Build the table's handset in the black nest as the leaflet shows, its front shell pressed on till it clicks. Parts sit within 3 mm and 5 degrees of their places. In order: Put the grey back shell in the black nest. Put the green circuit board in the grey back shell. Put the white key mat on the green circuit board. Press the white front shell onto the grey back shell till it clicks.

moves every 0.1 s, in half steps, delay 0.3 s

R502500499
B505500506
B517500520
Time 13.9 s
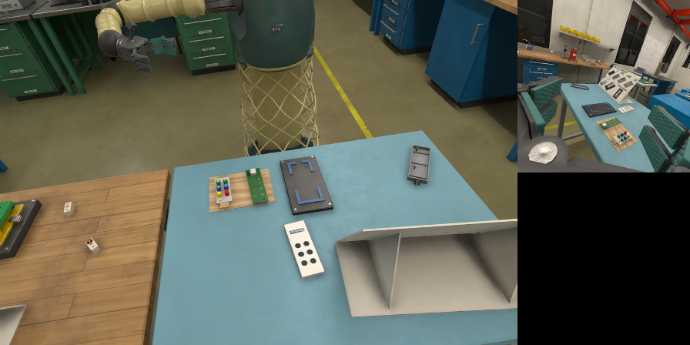C544 R410599494587507451450503413112e320602635

R504502494 B528501533
B530501536
B522501525
hold
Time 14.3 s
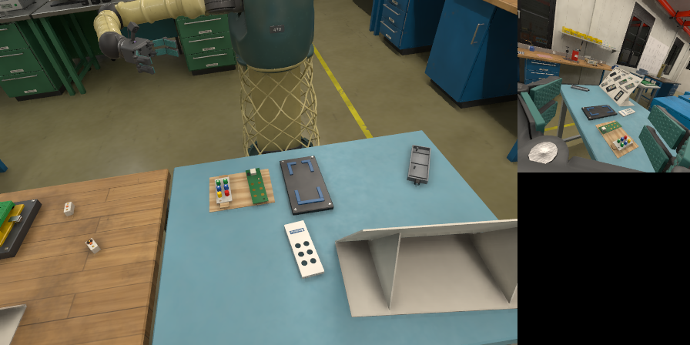C544 R416599486588507454454503411112e320602627

R499490518
hold
hold
R501504493
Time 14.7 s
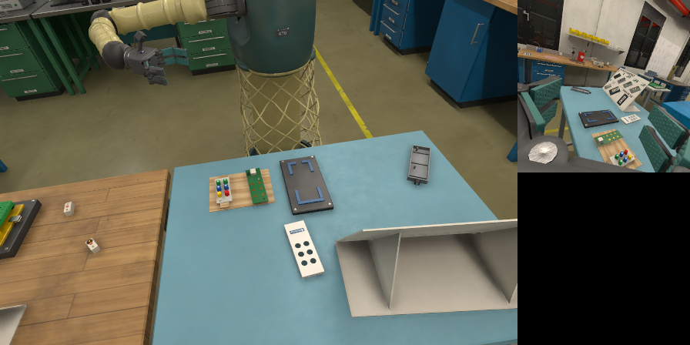C544 R426599473591507460460503409112e322602603

hold
hold
hold
hold
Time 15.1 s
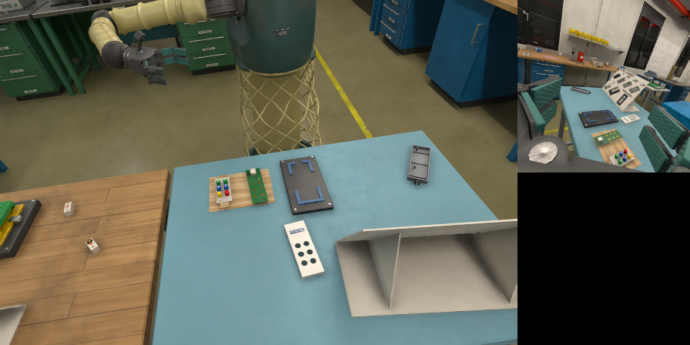C544 R426599472591507460459503409112e322602604

hold
R517506499505496511466
R539514493509490524500
R561524485514484540500
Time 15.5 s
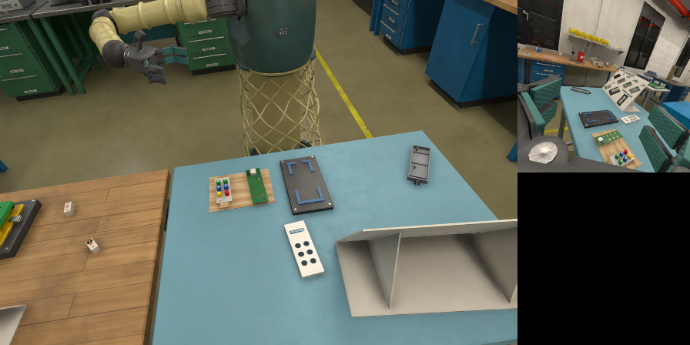C544 R426599472591507460459503409112e322602604

R576530483518480549500
R585532483516480554500
R584532481514480555500
R582530482512478554500
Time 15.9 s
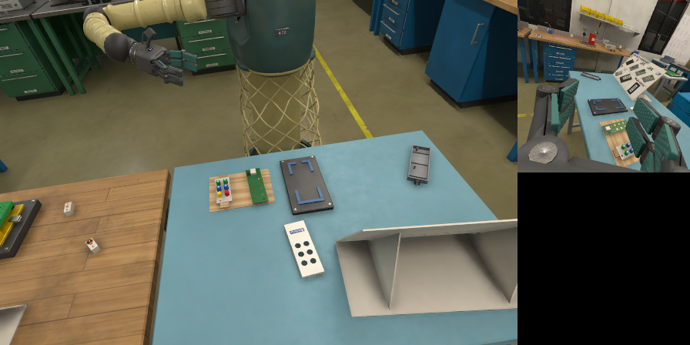C544 R435603471591530470468502405078e321595594

R579530481508478551500
R578530482507480548500
R580530483504480547500
R580528483501480546500
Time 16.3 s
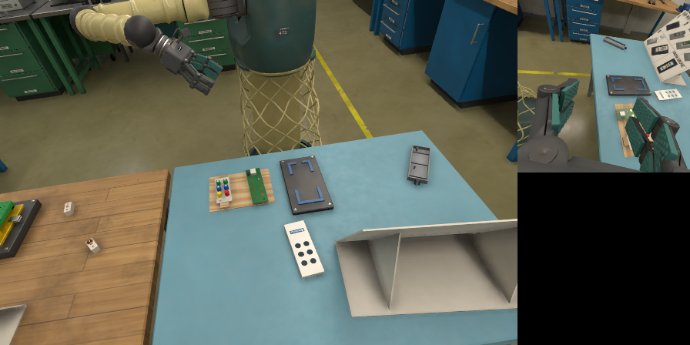C544 R454610467574566488483502401078e325586563

R579528481500478544500e584452362
R582530482500478542500e594458366
R584530481497478541500e604462372
R586532480495478537500e615468381
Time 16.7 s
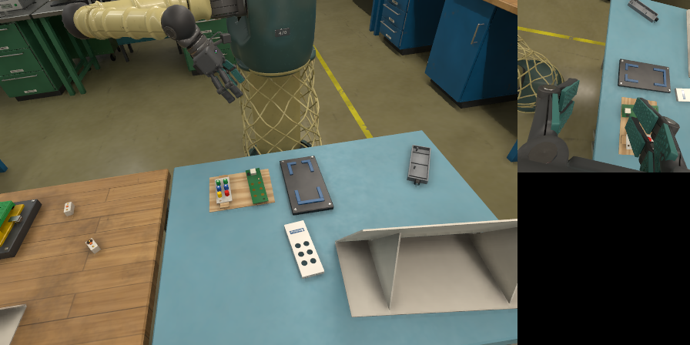C544 R471617463548588500499501400078e339576530

R592532479494476536500e622470388
R597534477494474534500e630472396
R603536474493472528500e635478407
R609538474492472521500e634490418
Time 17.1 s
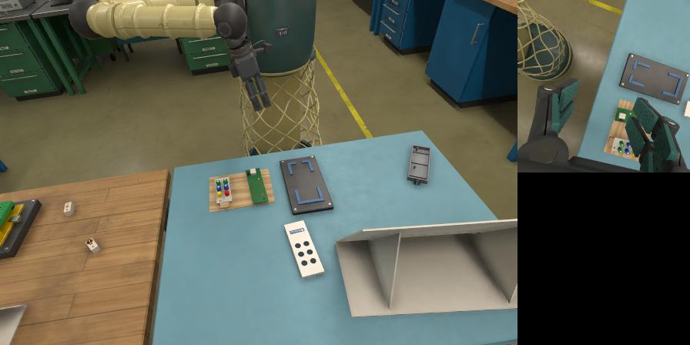C544 R489624459520598504516501401078e362568503

R612540475494470511500e627500432
R614540474497470503500e613512445
R613540472497472499500e611520453
R614540474499470498500e607524459
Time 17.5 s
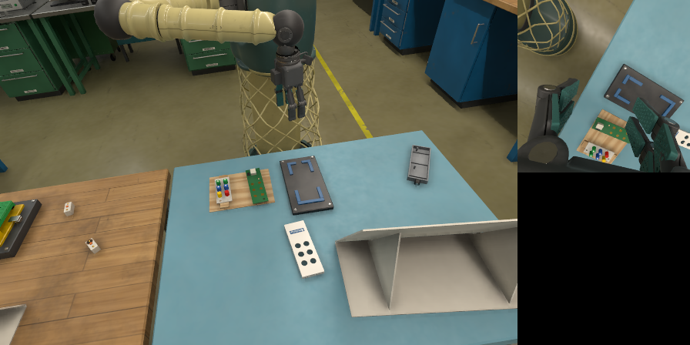C544 R513633453500600501537501407078e392564482

R614540474499470498500e608526466
R615542473498470496500e610530471
R613542472498470496500e606534477
R613540472499472498500e607532484
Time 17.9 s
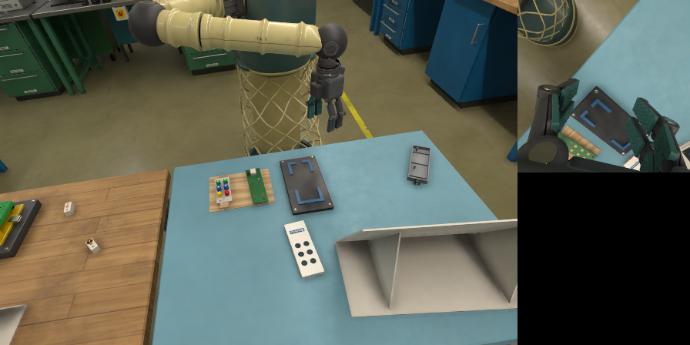C544 R538641448498600501557502418078e419567471

R613540472499472498500e614530489
R615540473498470496500e610534495
R613540472498470496500e615540500
R610540471499472498500e616534508
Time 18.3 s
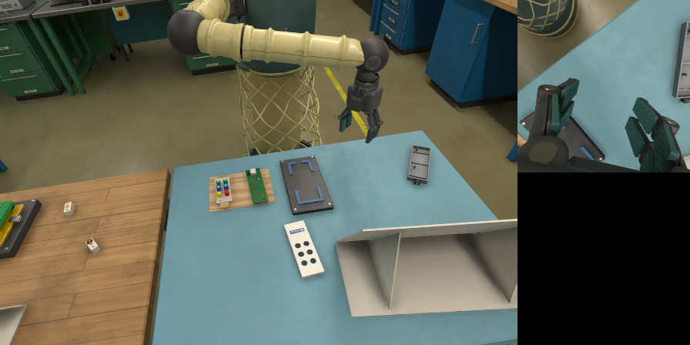C544 R563651442499600501573502432078e444574466

R596536475499474498500e603534512
R579528481497478497500e583532512
R557520485497484497500
R541514488498490496500
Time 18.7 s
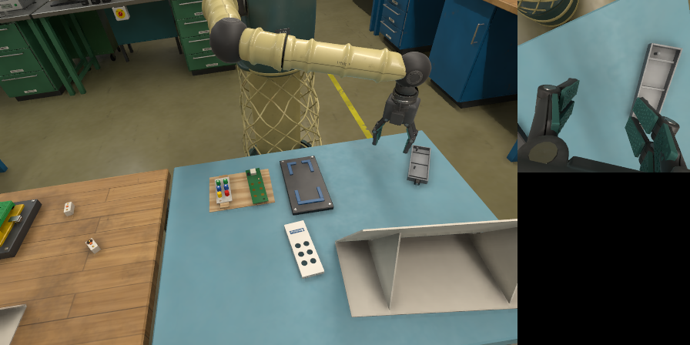C544 R588659436498600501587502450078e471582467

R523508492498494496500
R506504495499498498500
hold
hold
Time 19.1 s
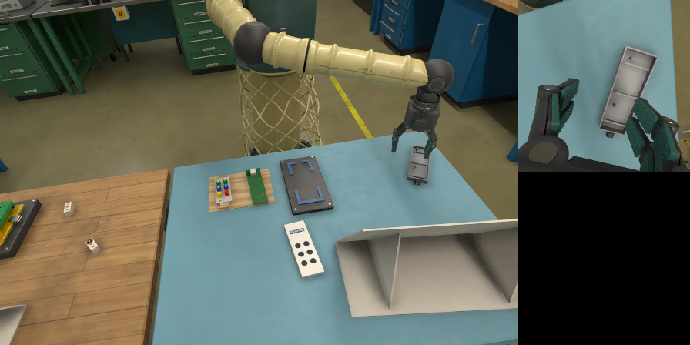C544 R600664434499600501592501460078e487587470

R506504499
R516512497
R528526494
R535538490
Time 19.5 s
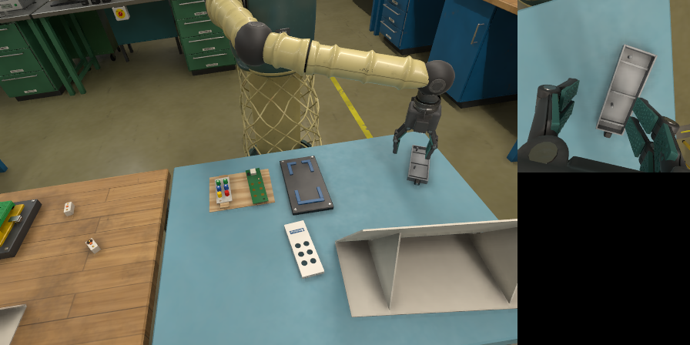C544 R600664433500600500592500460078e487587470

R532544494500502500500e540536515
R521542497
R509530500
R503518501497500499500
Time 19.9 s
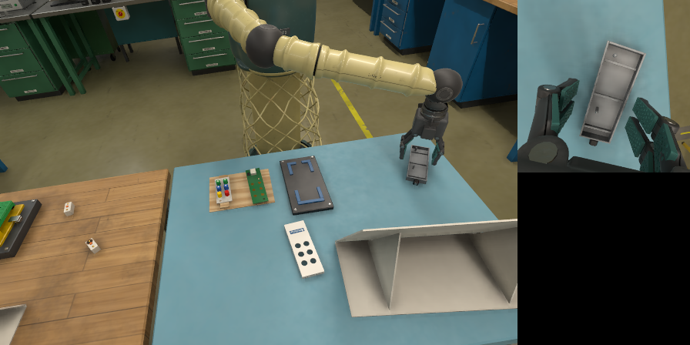C544 R606671432500600501592501460078e495591473

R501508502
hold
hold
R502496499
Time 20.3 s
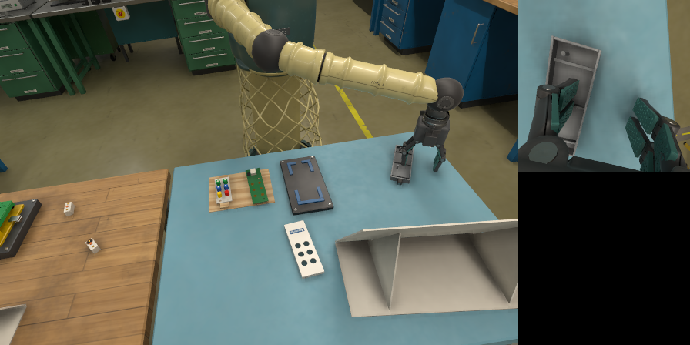C544 R608676432499600500591501459078e498595474

R500486500
R495468503
R485460505e473478490
R460478510499498498500e450488481
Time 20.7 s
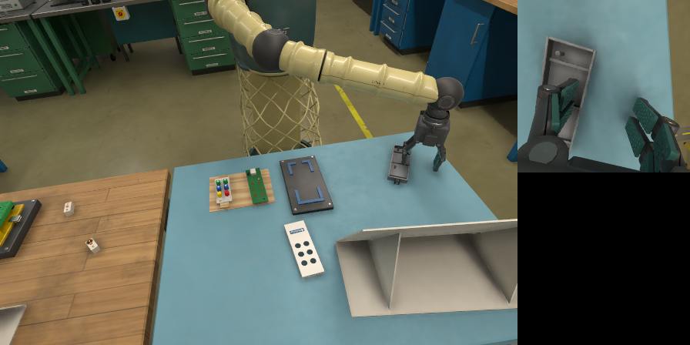C544 R608675432499600500591501459078e499595474

R439506511502496499500e428500478
R446526507e442508485
R466536503e468514493
R487528500e490514498
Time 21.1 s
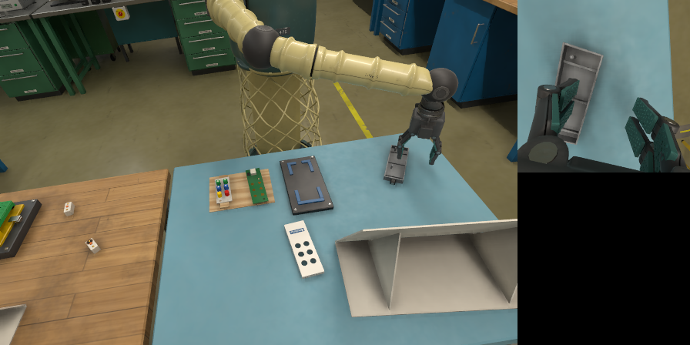C544 R602670433500600499592500460078e492591472

R496522500
hold
hold
hold
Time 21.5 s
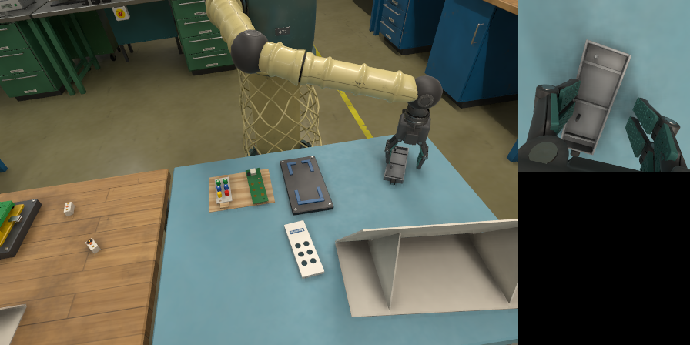C544 R596674434500600500592500461079e484592469

hold
R504506498
R501494497
R495480498
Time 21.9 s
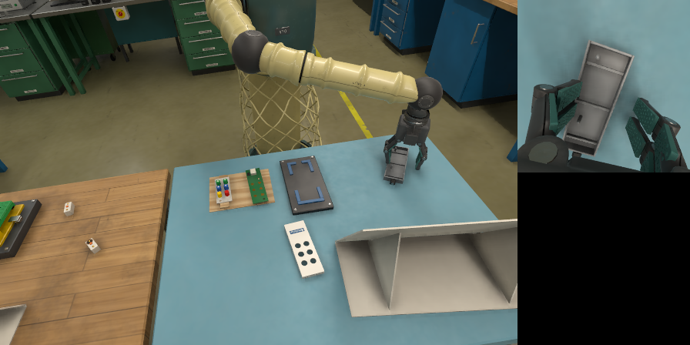C544 R595675434498600501592502461079e484593470

R486472502498502496500
R481496502e475502494
R480528500499504498500
R488538499
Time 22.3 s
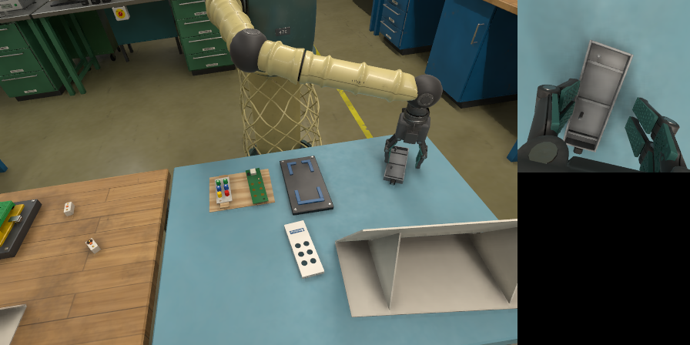C544 R595672434500600500592501461078e483591469

R497522499
hold
R501502502
hold
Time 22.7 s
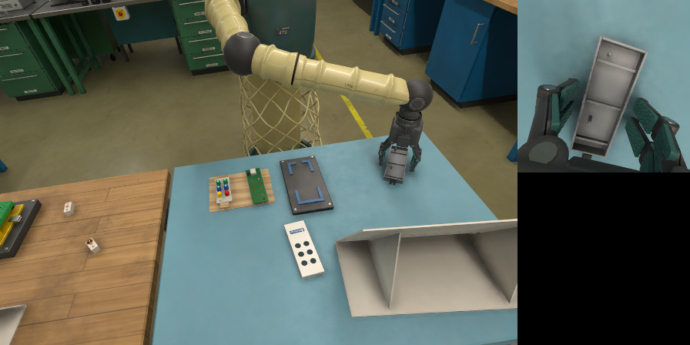C544 R591677434501600500591499459078e479592468

hold
R500500500501500502460
R500498500500500500460
R500500500500500500460
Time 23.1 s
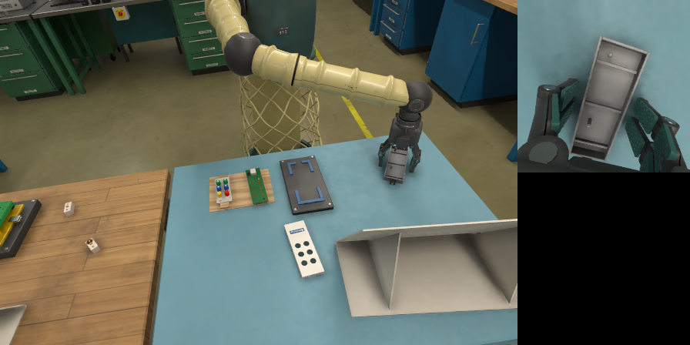C544 R591677434501600500591499459078e479593468

R500504500500500500460
R503500501500500500490
R501492502500500500490
R500478500500500500490e497492499
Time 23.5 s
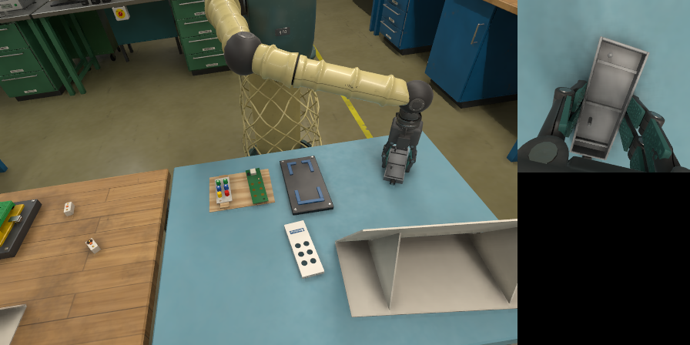C544 R591677434500600500591500459055e479593468

R493456499e488482497
R488446499e484470494
R486456498e480478496
R485472496
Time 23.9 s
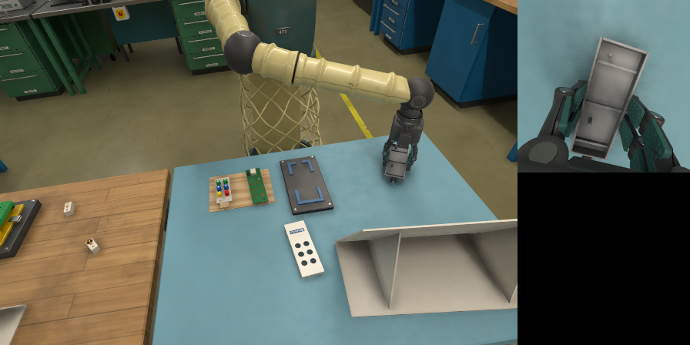C544 R591675434500600500591500459055e479592468

R490488498
hold
hold
hold
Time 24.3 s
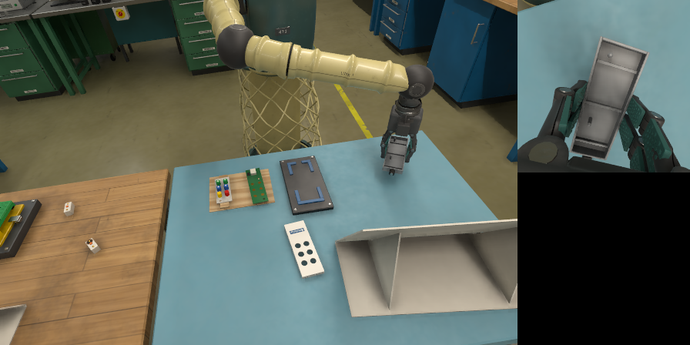C544 R588665433500600500591500459055e475587467

R492500497500488500500
R484500494500474500500
R474500492500460500500e474504497
R465500492500446500500e467502495
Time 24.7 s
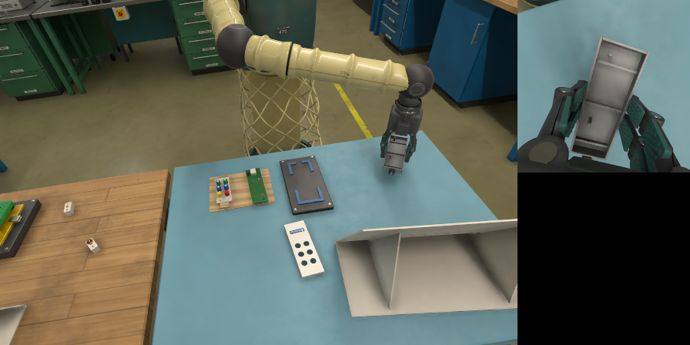C544 R588665433500600500592500460055e475587467

R457502487500432500500e460504494
R454502486500422500500e457500493
R451502485501420502500e456504496
R449500486501418502500e456504496
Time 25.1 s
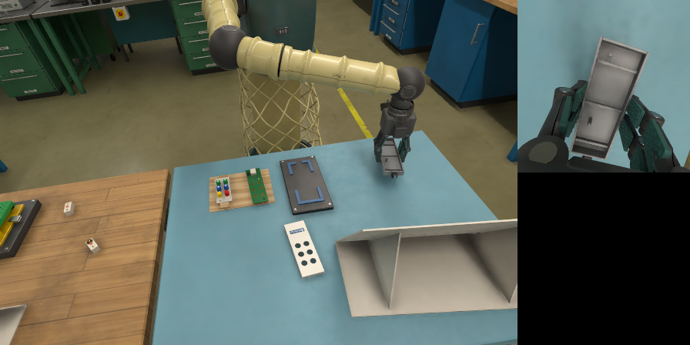C544 R582665431500600500600500495055e469587466

R449502486500418500500e454504497
R449502486500418500500e454502497
R449502486501418502500e458500500
R451500485499418503500e461498501
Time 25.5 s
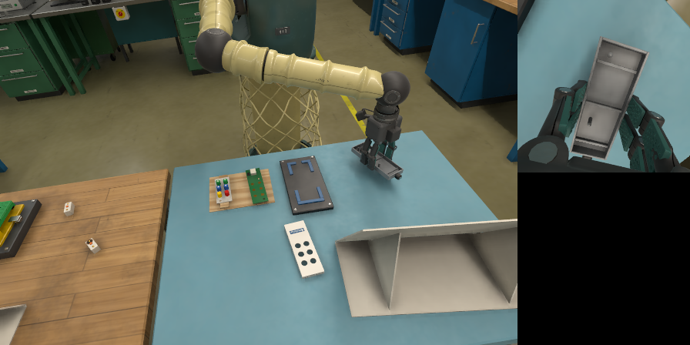C544 R571666428500600500584500554055e460587465

R451500485500418500500e456500500
R451502485500418500500e457500502
R449502484500418500500e457502502
R449502486501418502500e458502504
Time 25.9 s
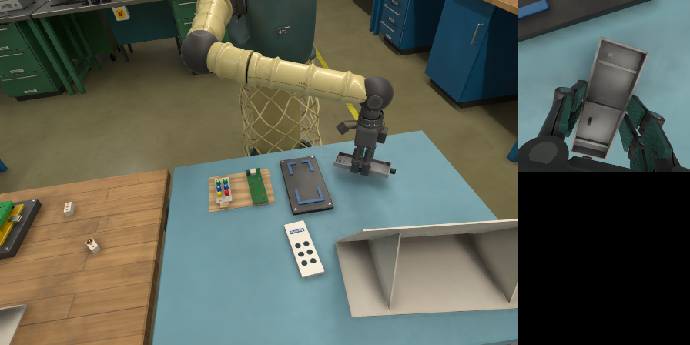C544 R560666424500600500536500593055e450588465

R452502487501418502500e458500504
R452502487500418500500e458498504
R451500485500418500500e458500504
R449500484500418500500e459500506
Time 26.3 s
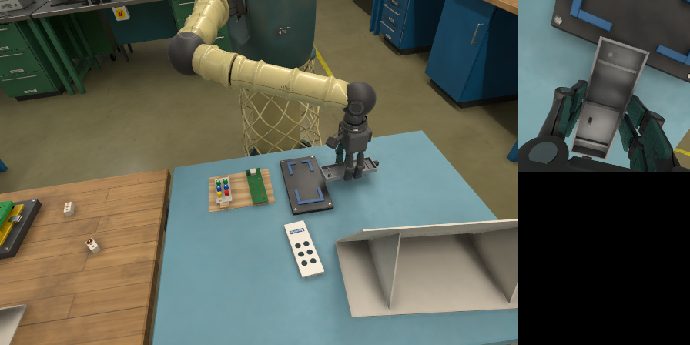C544 R548667421500600500474500596055e440588466

R449502486500418500500e458500509
R451502485500418500500e461500507
R452502487501420502500e464502508
R455502488501424502500e467504509
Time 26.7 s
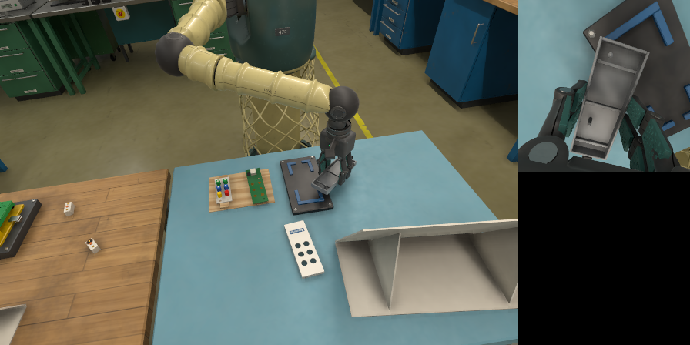C544 R537667417500600500422500562055e431588467

R465500490500440500500e472500506
R474500492500458500500e479500507
R485500496498472501500e487500501
R492500497498482501500e492498502
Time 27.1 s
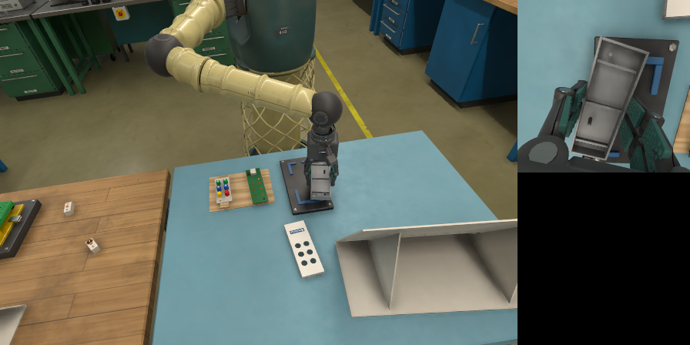C544 R527668414500600500400500508055e423588468

R496500500500492500500
hold
hold
hold
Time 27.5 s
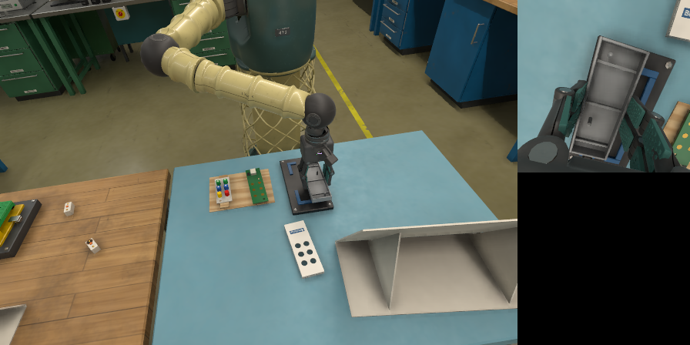C544 R524668413500600500401500489055e420588469

R496500506502500499500
R489502514503500497500
R478504523505500491500
R470506531508500488500
R475504527507500490500
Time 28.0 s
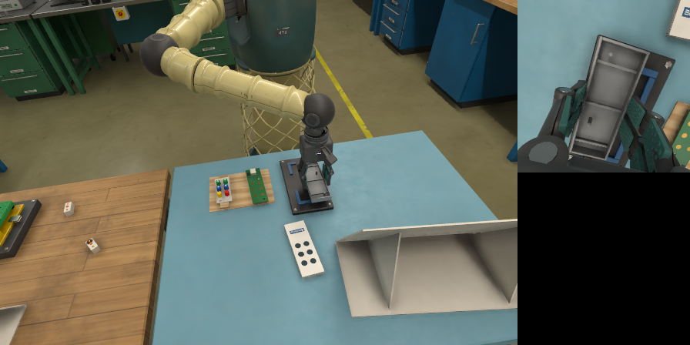C544 R523668414500600500401500489055e419588469

R483504517505502496500e474514510
R494506507504502498500
R498510501503500497500
R500508496
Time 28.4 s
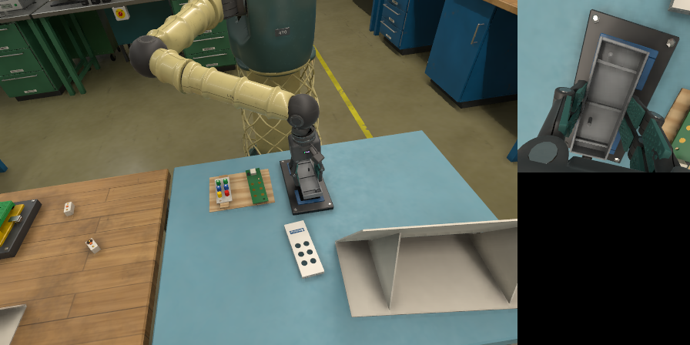C544 R518669419507600504401508489055e409590472

R500502491
R501502493496500500500
R502502499494500501500
R499502498494500501500
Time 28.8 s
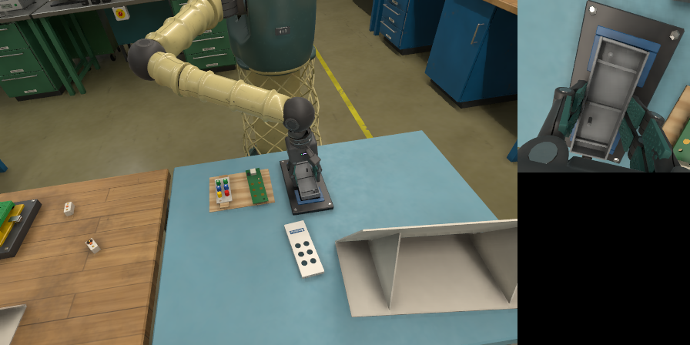C544 R517671420509599506401510489055e408592473

R499502498496500500500
R495502498
R495502498498500501500
R497502499498500505500
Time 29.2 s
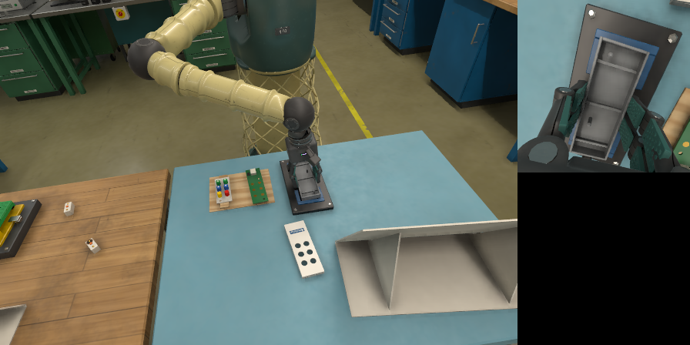C544 R517672419509600503401509489055e407592473

R500504500499500512500
R504506500498500514500e526494490
R504506500499500512500
R502504499499500507500
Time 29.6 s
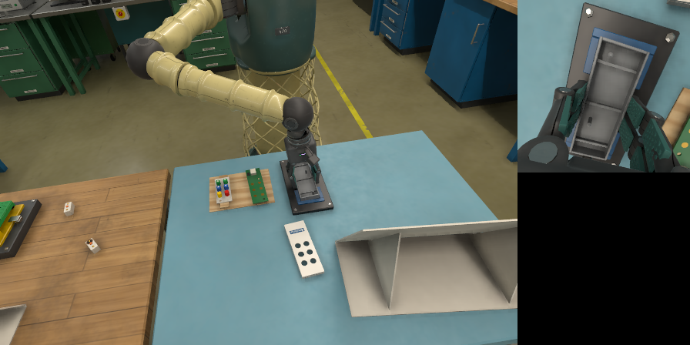C544 R516672419508600502401508489055e407591473

hold
hold
R500500500500500500516
hold
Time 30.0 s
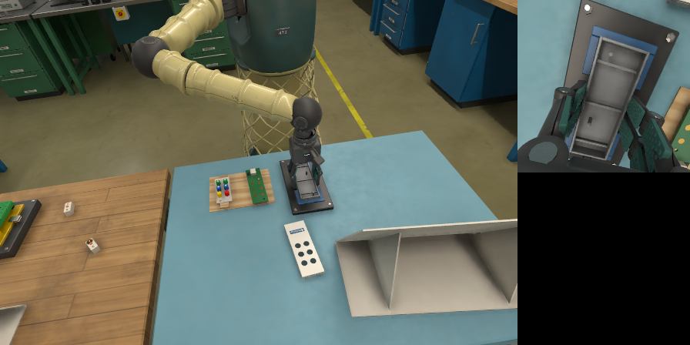C544 R516673419500600501401500489055e412590471

hold
hold
R501498502
R501490502
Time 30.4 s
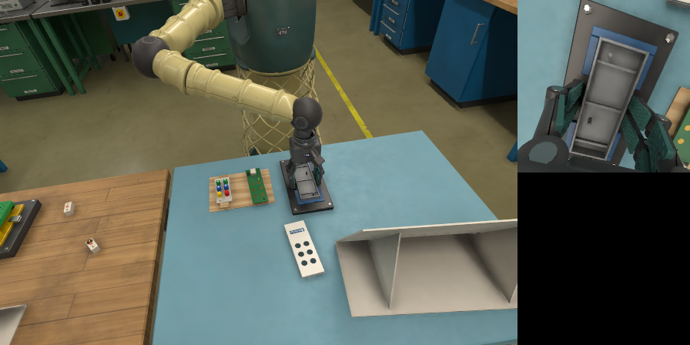C544 R516673419499600501401499489072e412590471

R498478501
R489464505493500499500e477484506
R477458508486498498500e455482517
R459466512477498498500
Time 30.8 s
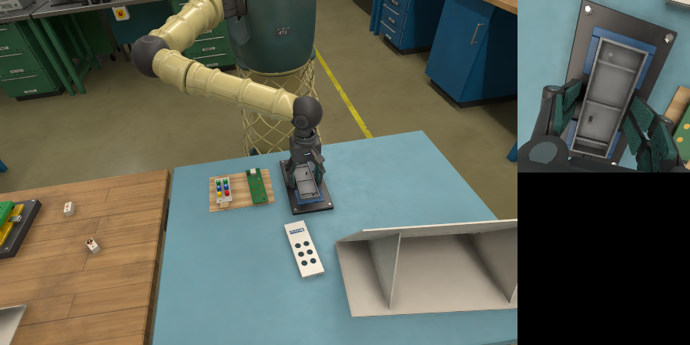C544 R517672419499600501401499489072e412590471

R448482515470498496500
R444488517467496495500e417488540
R445488519467496495500e418496542
R443490520467496495500e422500545
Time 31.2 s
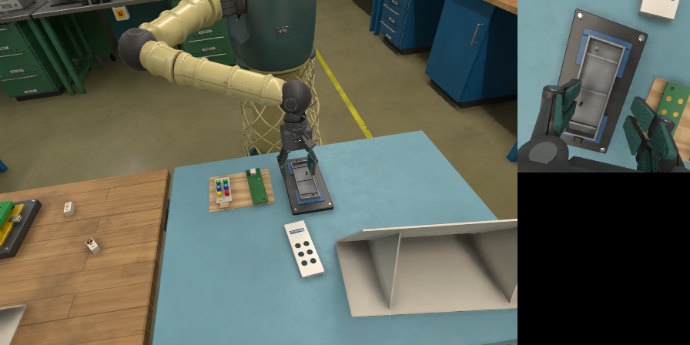C544 R510665421501599487401500488072e403585475

R444488517467496495500e423498547
R443494520467496495500e425510552
R446488516467496495500e427508551
R451494518471498496500e435516550
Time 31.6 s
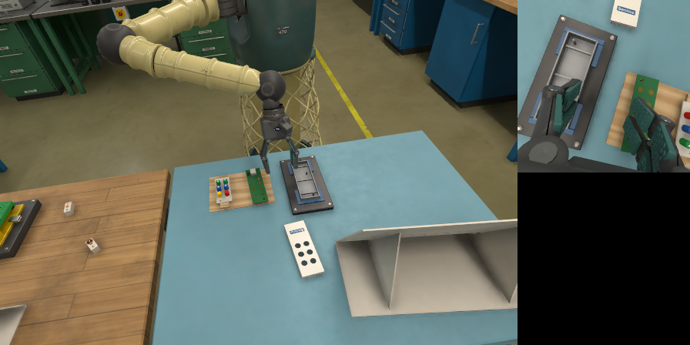C544 R497662425506592462401500484072e385583483

R462490513476498496500
R476498511484498499500
R486496504490498498500
hold
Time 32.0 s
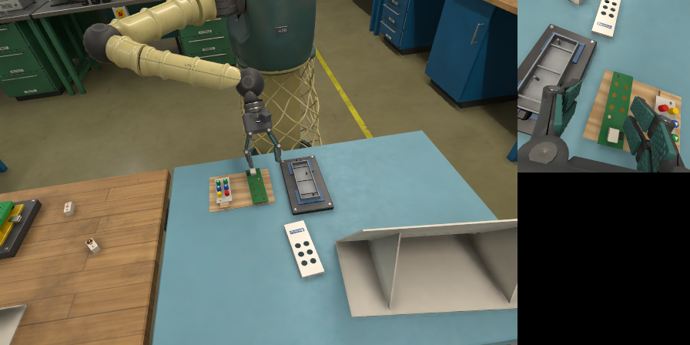C544 R485660428511581442402500482072e369585494

hold
R500500500
hold
R499500503500502500468
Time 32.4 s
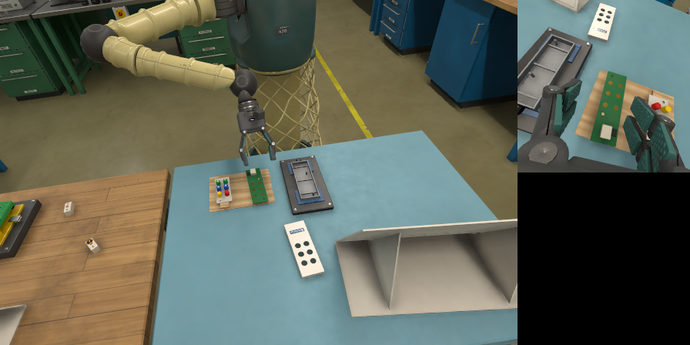C544 R483659429513577437402500481072e364586499

R493510503
R485522505
R475538507
R469548510
R480540509
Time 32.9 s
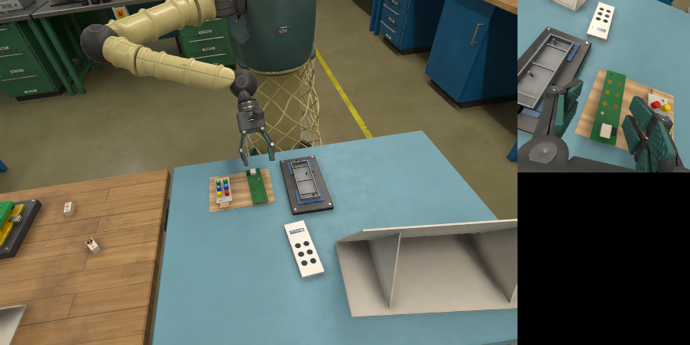C544 R482660430512577437402500482060e363587499

R494526505e496524506
R501512502
hold
hold
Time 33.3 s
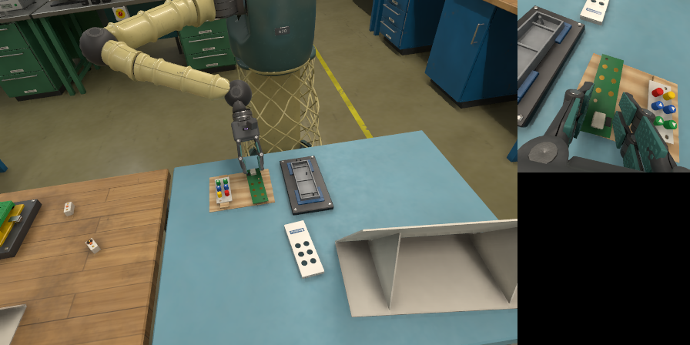C544 R476669431512577437402500482040e360590502

R501500502500500500460
hold
hold
hold
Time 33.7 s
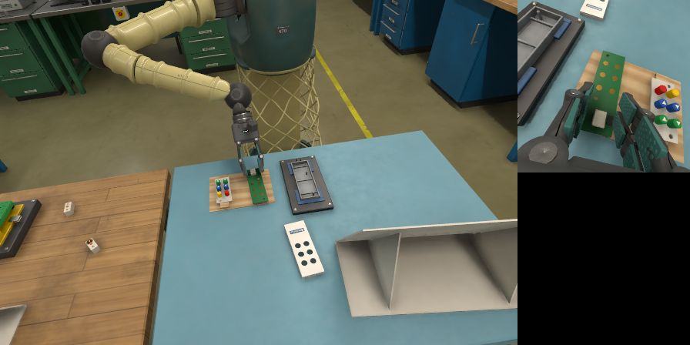C544 R476671431512577437402500482040e360592503

hold
R500490500
R502478499
R507462497
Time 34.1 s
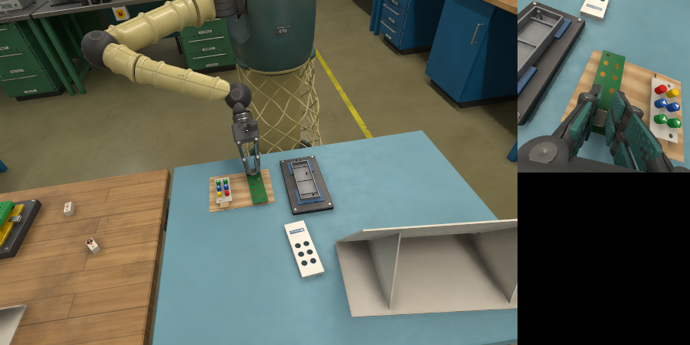C544 R476671432512577437402500482017e360592503

R514454496
R518460496
R516476497e510496489
R509488496
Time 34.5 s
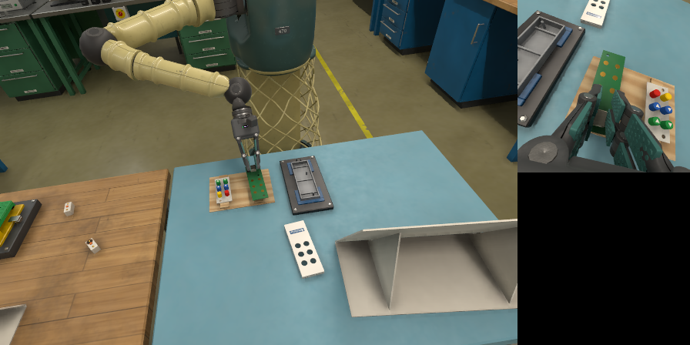C544 R477665431512577437402500482017e360590503

hold
hold
hold
hold
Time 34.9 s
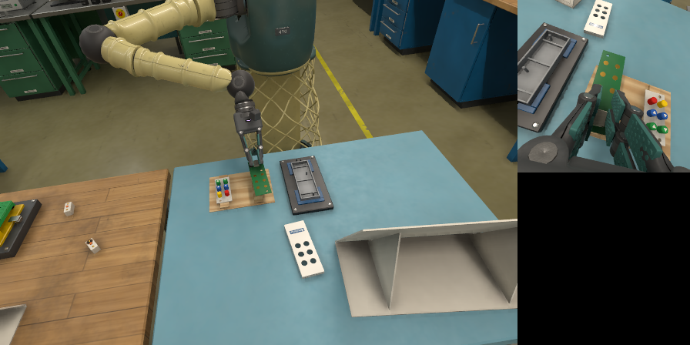C544 R480660430512577437402500482017e361587501

R513502500
R531502501500502500500
R559502499501504502500
R582502497499506503500
R598504497499506503500e589512430
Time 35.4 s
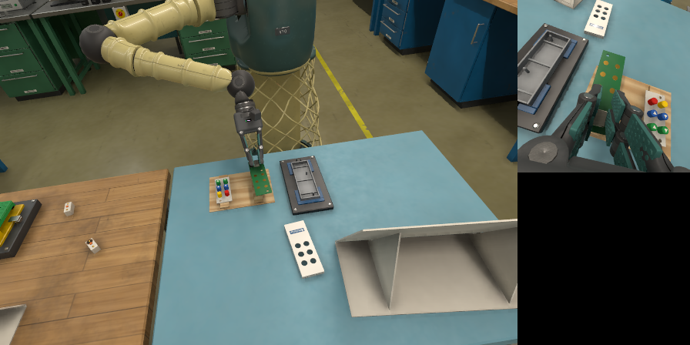C544 R481660430512577437402500482017e362587500

R602504497500506500500
R585504498500506500500
R565500498
R539500499500502500500
